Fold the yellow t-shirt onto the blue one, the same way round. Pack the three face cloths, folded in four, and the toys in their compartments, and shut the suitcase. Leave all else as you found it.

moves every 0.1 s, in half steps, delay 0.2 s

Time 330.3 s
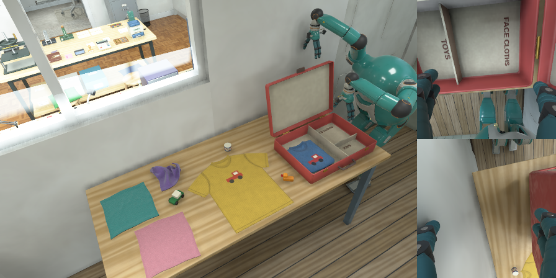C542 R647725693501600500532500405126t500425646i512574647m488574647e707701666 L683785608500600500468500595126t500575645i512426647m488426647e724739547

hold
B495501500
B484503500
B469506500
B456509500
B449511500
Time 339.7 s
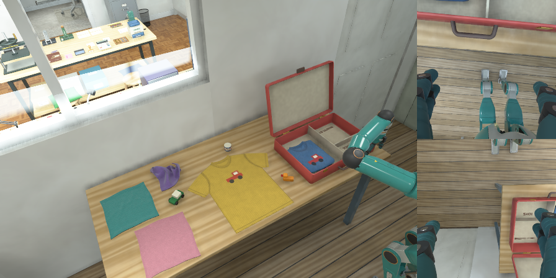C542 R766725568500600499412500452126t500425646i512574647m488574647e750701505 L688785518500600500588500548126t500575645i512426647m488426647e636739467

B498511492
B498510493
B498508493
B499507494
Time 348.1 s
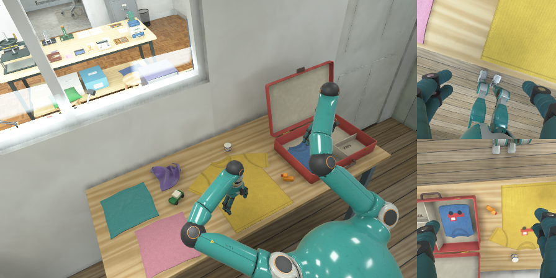C542 R602725492500600499410500456126t500425646i512574647m488574647e583701429 L503775443501600500572500570095t500558646i512446647m488446647e462736385

L433466494500468500500t500492500i500511500m500511500
L431466494500468500500t500492500i500510500m500510500
L431464494500470502500t500491500i500505500m500505500e498486476
L431464494500470502500t500491500i500503500m500503500e501484482
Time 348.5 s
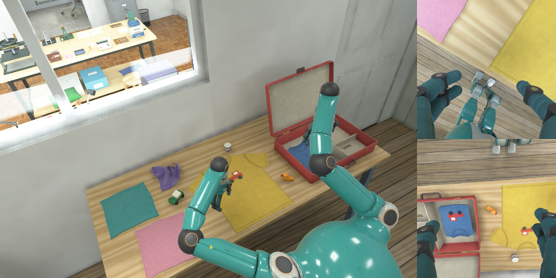C542 R602725492500600499410500456126t500425646i512574647m488574647e583701429 L488767442501600500553499585073t500550646i512459647m488459647e461734378

L433464494500468500500t500491500e503480484
L433466494498468500500t500499499i500504499m500504499e505478486
L433466494500470502500t500490498i500512498m500512498e507474490
L431466494500470502500t500496499i500503499m500503499e508476493
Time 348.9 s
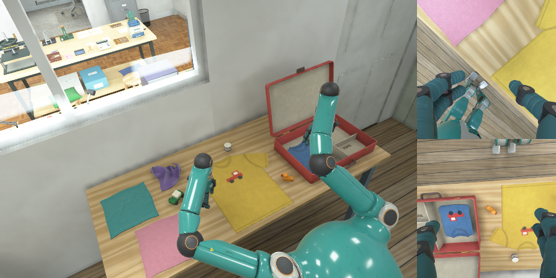C542 R602724492500600499410500456126t500425646i512574647m488574647e583701429 L473759441501600500531500595059t500539646i512463647m488463647e461730374

L431464492500468502500t500499500i500497500m500497500e510474497
L437466494500470502500i500494501m500494501e512474501
L462480496500482502500e508482503
Le502494502
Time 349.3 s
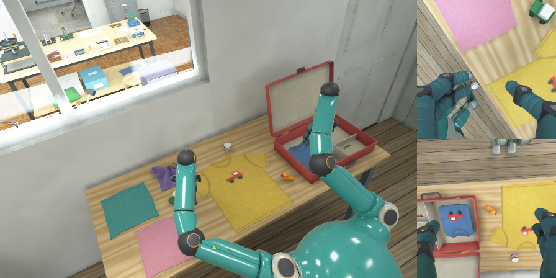C542 R602725492500600499410500456126t500425646i512574647m488574647e583701429 L456751439501600500505500600053t500536645i512466646m488466646e463724372

hold
hold
hold
R510502501500506494500 L500500500
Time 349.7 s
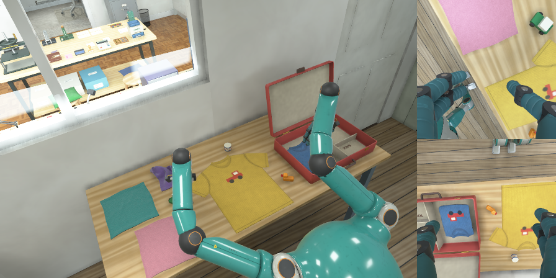C542 R602725492500600499410500456126t500425646i512574647m488574647e583701429 L455750439500600500503500600055t500537645i512465647m488465647e464723372

R536504506499520482500
R571502511500540466500
R599496510501556450500e494526538
R614486501502566438500e493532543
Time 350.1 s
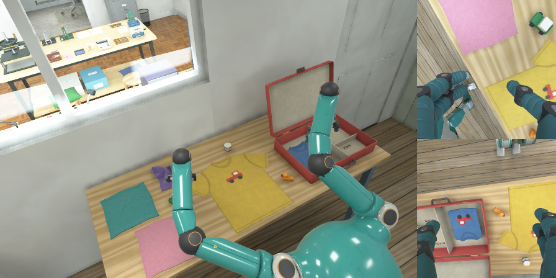C542 R611725493514599498405513471126t500425646i512574647m488574647e582703432 L455750439500600500503500600055t500537645i512465647m488465647e464723372

R613470487506570431500e491540547
R601456477507568429500e491546547
R579450475508558433500e493544541
R555452476507542445500e496532532
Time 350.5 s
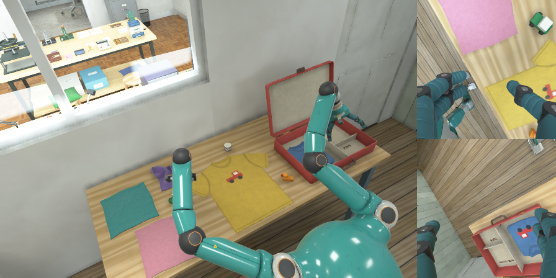C542 R634720491551585486416552514126t500425646i512574647m488574647e581709439 L455750439500600500503500600055t500537645i512465647m488465647e464723372

R529466482504526464500e497522520
R511484491501512482500
hold
hold
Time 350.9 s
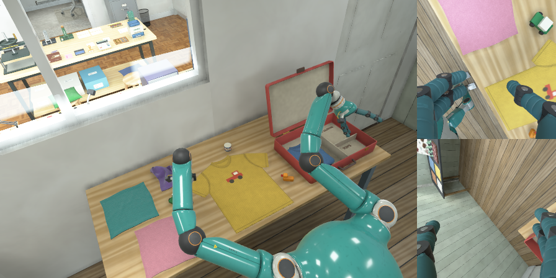C542 R644711486571564472446576536126t500425646i512574647m488574647e580716446 L455750439500600500503500600055t500537645i512465647m488465647e463723372

hold
R500502500
R504504496498504500500
R509506491496508498500
R517510487494512496500
R523512482492516495500
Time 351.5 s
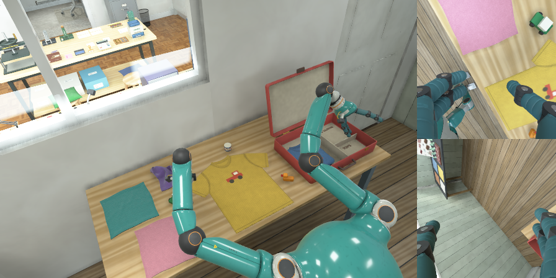C542 R645711486572563470447577536126t500425646i512574647m488574647e580717447 L455750439500600500503500600055t500537645i512465647m488465647e464723372

R529514476490520493500e503510512
R532516468485524491500
R533518460483530491500
R535518456479534489500e510522529
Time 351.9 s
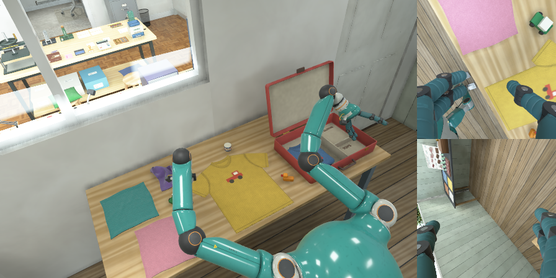C542 R650713482570558458455581537126t500425646i512574647m488574647e581719450 L455750439500600500503500600055t500537645i512465647m488465647e464723372

R535516450475536488500e510526529
R532514440473540486500e510534533
R526508434469542484500e512540537
R520502433465546482500e517542539
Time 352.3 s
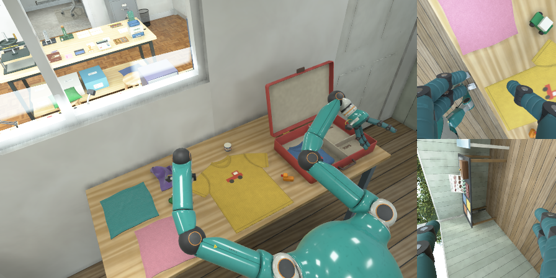C542 R658717469559541430474591532126t500425646i512574647m488574647e583727458 L455750439500600500503500600055t500537645i512465647m488465647e464723372

R512496433463548478500e519544539
R502482436458548477500e525544541
R492468442456550477500
R481460451456550475500
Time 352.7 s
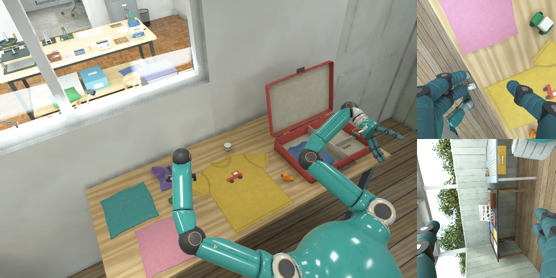C542 R661716455537516408494599515126t500425646i512574647m488574647e586734465 L455750439500600500503500600055t500537645i512465647m488465647e463723372

R472454464452552473500
R462450476450554475500
R453450489448556477500
R442448504448558475500
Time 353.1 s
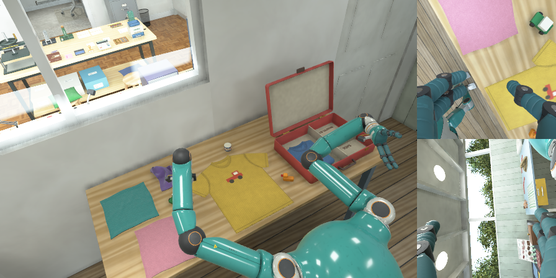C542 R656707444499479402512597479126t500425646i512574647m488574647e593745474 L455750439500600500503500600055t500537645i512465647m488465647e464723372

R427442515460556469500
R415442517477548461500e560522530
R407450520487540457500e558512526
R399462527489538455500e551506521
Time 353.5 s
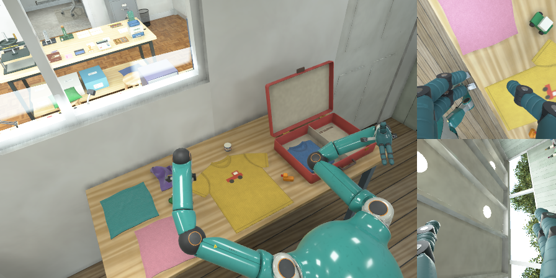C542 R640692445447454429513578439126t500425646i512574647m488574647e608757483 L455750439500600500503500600055t500537645i512465647m488465647e464723372

R392476535489540455500e551506517
R389492545489542453500e557510516
R387508557491544450500e561508516
R391520555493540452500e549502511
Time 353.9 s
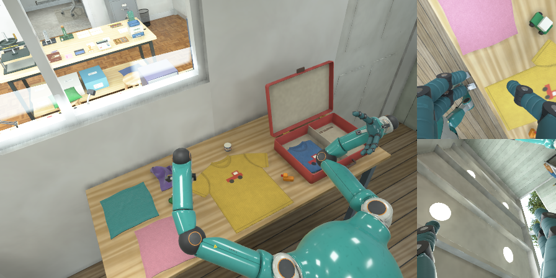C542 R619686451419470449519569430126t500425646i512574647m488574647e616758487 L455750439500600500503500600055t500537645i512465647m488465647e464723372

R396524529493522452500e524486504
R397522493495504454500e502472500
R398524468497494454500e488464497
R403528462497492454500e486462495
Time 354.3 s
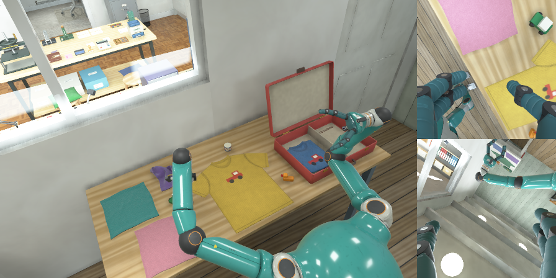C542 R595690461404502473523557421126t500425646i512574647m488574647e626757489 L455750439500600500503500600055t500537645i512465647m488465647e464723372

R409534462495494454500e484462493
R414542467495498454500e486464493
R418548471497502454500e481466491
R426552477497504456500e483466491
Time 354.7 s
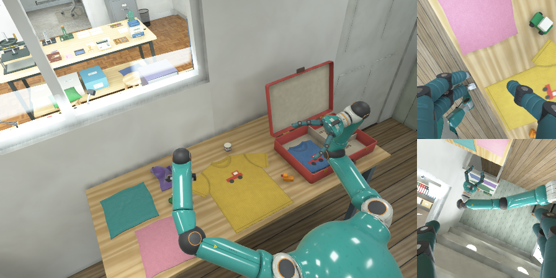C542 R573697454412534468545543421126t500425646i512574647m488574647e623749488 L455750439500600500503500600055t500537645i512465647m488465647e464723372

R433556482497508458500e485470491
R439560488497510458500e489468491
R445562491499512460500e491468491
R452566499500516462500e489474491
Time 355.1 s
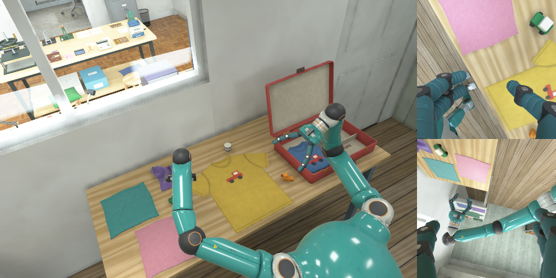C542 R556710449428562470554523419126t500425646i512574647m488574647e619742486 L455750439500600500503500600055t500537645i512465647m488465647e463723372

R458564505500516464500e489476491
R465564510500518464500e492476493
R471560514502520468500e493476492
R477560520502520470500e495478490 Le502496498
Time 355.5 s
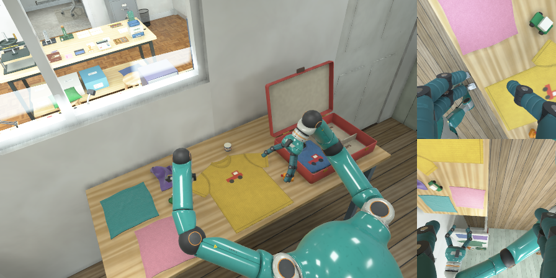C542 R546724448447581476550507414126t500425646i512574647m488574647e617736484 L455750439500600500503500600055t500537645i512465647m488465647e464723372

R483556521502520472500e493476490
R488554525504520472500e497484492
R492546525504520476500e495478490
R494548526505522478500e497482492
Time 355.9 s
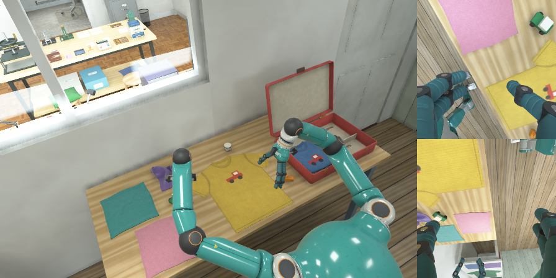C542 R541738452466592484536497407126t500425646i512574647m488574647e616731482 L455750439500600500503500600055t500537645i512465647m488465647e464722372

R498540528505520480500e497482492
R502536528505518482500e498488494
R504534528505518484500e496488494
R504530526505518486500e498488494
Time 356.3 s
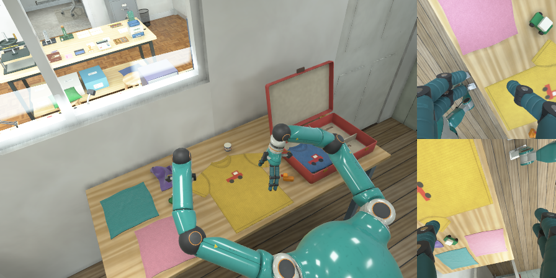C542 R540749458481598491521495402126t500425646i512574647m488574647e615727480 L455750439500600500503500600055t500537645i512465647m488465647e464722372

R506526524503514488500e498486494
R506522524503514488500e502492496
R505516522503512490500e498494496
R505516518503510492500e500492496
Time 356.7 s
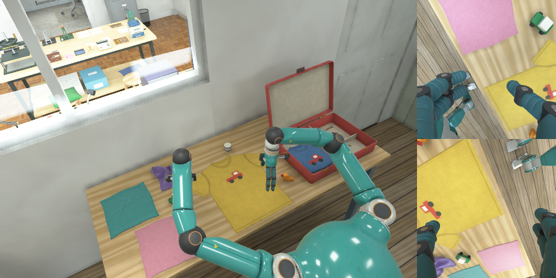C542 R541756464492600496508497400126t500425646i512574647m488574647e614724479 L455750439500600500503500600055t500537645i512465647m488465647e464722372

R505512514504508494500
R505508510502506496500
R505506508502504496500
hold
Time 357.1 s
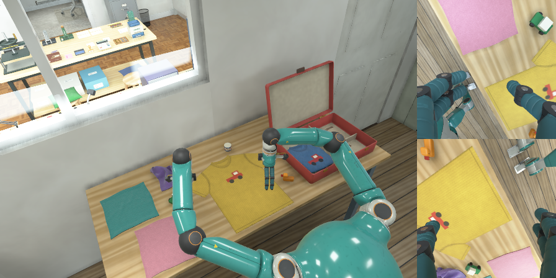C542 R542759468498600499499499400126t500425646i512574647m488574647e614723478 L455750439500600500503500600055t500537645i512465647m488465647e464722372

hold
hold
B500501499
B500503494
B500507488
